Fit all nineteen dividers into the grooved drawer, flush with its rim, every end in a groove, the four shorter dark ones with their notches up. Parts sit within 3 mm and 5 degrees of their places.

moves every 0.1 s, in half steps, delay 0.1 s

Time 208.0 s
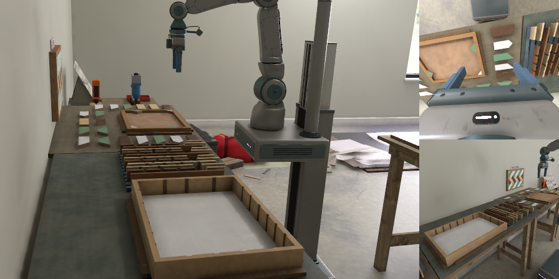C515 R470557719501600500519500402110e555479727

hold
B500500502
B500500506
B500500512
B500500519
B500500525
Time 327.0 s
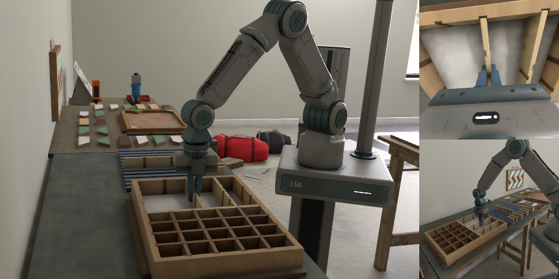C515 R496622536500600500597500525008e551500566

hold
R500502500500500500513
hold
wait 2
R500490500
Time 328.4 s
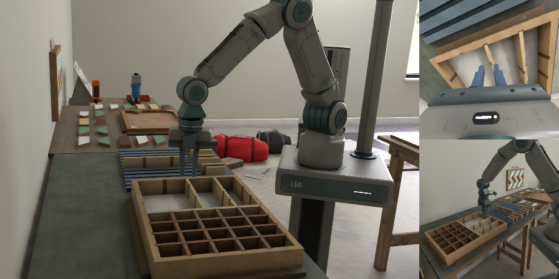C515 R491608548500600500600500497021e556494573

R467496571500542500500
R468498572500542500500
R468500572500540500500
R469500570500540500500
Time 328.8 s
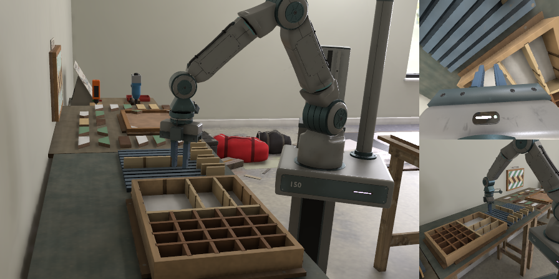C515 R484607563500600500595500468021e553494576

R469500570500540500500
R469500570500540500500
R468500572500542500500
R468500572502542501500
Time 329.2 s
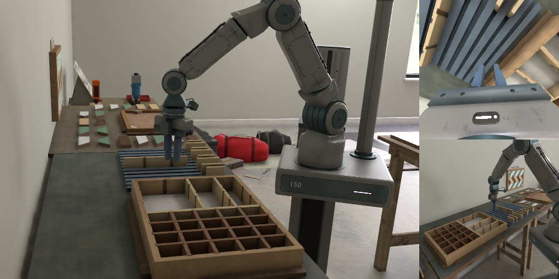C515 R478607577500600500582500442021e549495580

R467500571502542501500e476516505
R469500570500540500500e474518506
R469502570500540500500
R469504570500540500500
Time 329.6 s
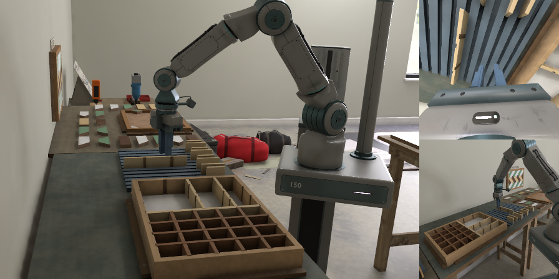C515 R471607591500600500561500421021e544498581

R469508570500542500500
R469510567500540500500
R471516564500538500500
R479524550500530500500
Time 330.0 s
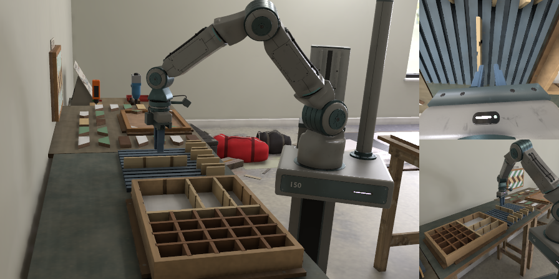C515 R465609605501600500536500407021e537502584

R490528526502518501500
R497522505
hold
R500502500500500500500
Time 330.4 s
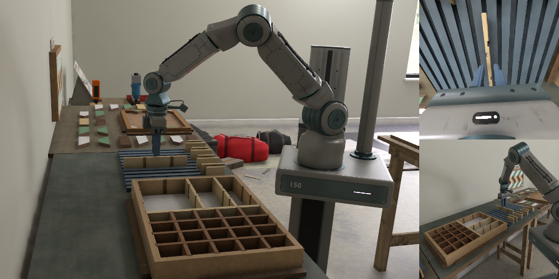C515 R463613610500600501525501403021e532506585

hold
hold
hold
R500512500
R500526500
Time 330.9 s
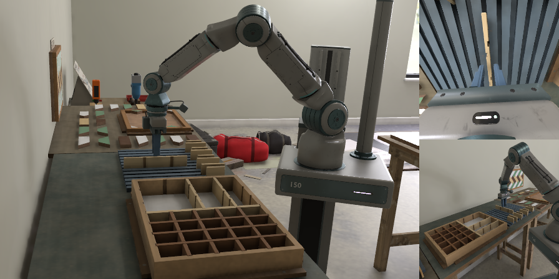C515 R463613610500600501525501403021e532507585

R499534502498500499500
R499532502
R502528501
R501524498
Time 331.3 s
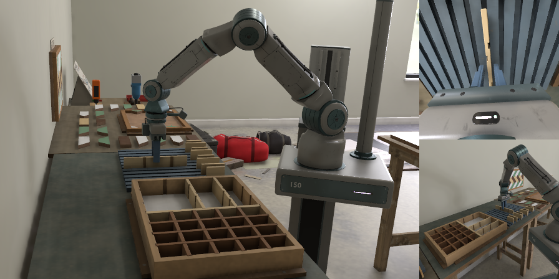C515 R463620610501600500525500403021e529509586

R500514500
hold
hold
R500500500500500500479
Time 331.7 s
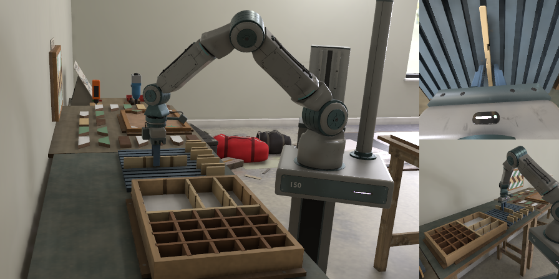C515 R463622610501600500525500403021e528511586

R500500500
hold
hold
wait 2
R500482500
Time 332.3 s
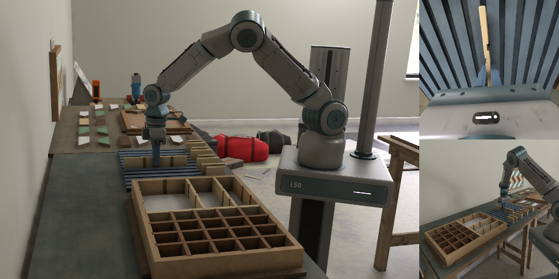C515 R463622610501600500525500403008e528511586

R500460500
R501432498499502502500
R503418495500506500500
R506426473500520500500
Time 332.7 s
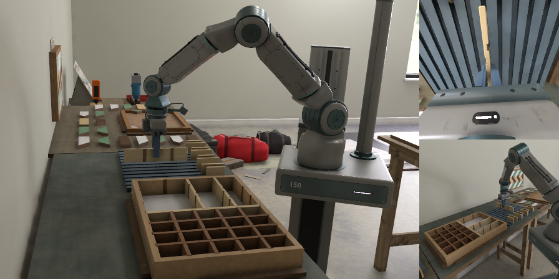C515 R463613610500600499524499403008e531507586

R512448451502532501500
R515470433502538501500
R515480428500538500500
R515490428500540500500
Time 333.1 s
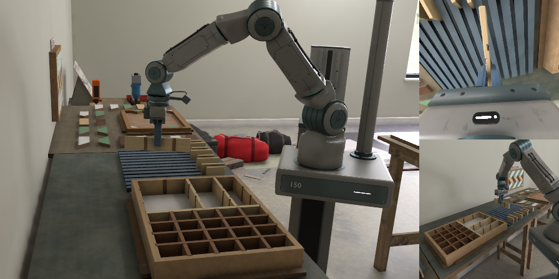C515 R465603600500600501503501400008e539502581

R518494428500540500500e526500450
R519498426500540500500
R516500427500538500500
R515500428500538500500
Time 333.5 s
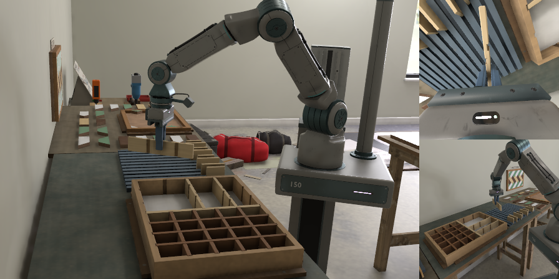C515 R469602585500600501475501403008e545502572

R516500427500540500500
R517498425500540500500
R517500425502540501500
R516500427502538501500
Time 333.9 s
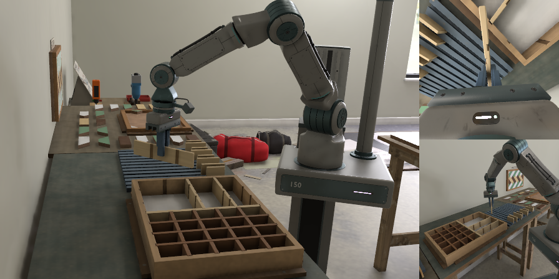C515 R472602570500600502449501414008e550503563

R516500427499538502500
R516500427499540502500
R518500428500540500500
R519502426500540500500
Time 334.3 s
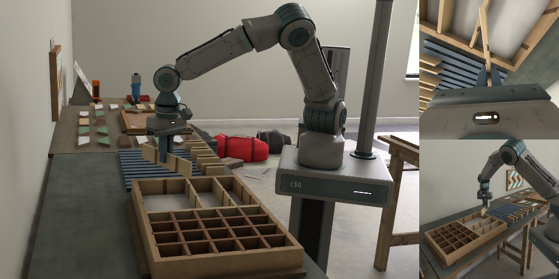C515 R476602555500600502427501432008e555506555

R516502427500538500500
R518504428500540500500e525528457
R516508427500540500500
R517514429500538500500
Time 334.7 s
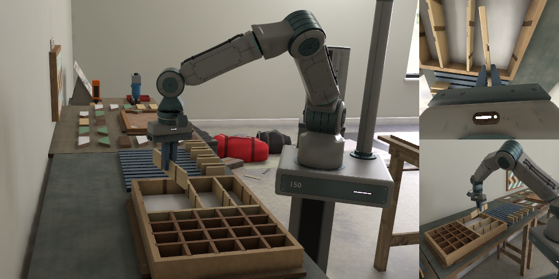C515 R479603540500600503411501455008e560510547

R514518439501534503500
R510522462500524500500
R505524482500512500500
R499516497
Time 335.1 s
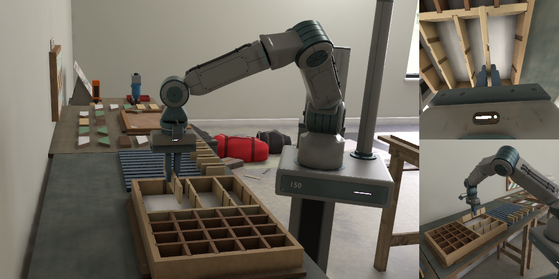C515 R482607530501600503403501474008e563516540

hold
hold
hold
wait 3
R500506500
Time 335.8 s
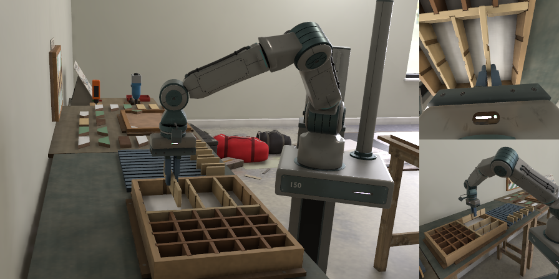C515 R482608530500600503403501475008e563517539

R500514500499502502500
R500518500
R500516500
R501510498
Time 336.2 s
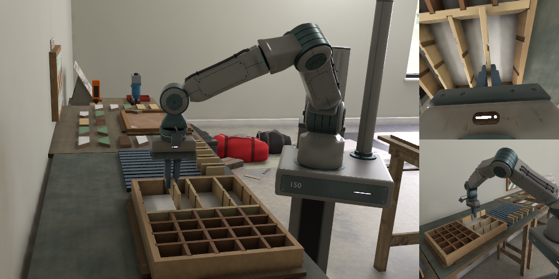C515 R482611530500600503403500476008e562517539

R501508498498500499500
R501506498497500498500
R500508500495500497500
R499514502
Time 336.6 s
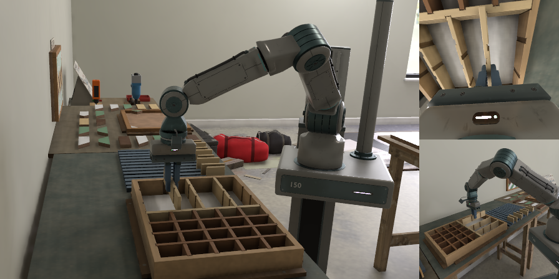C515 R482613529500600501403501475008e562518538

R501522503
R502528501
R502528501
R500526500
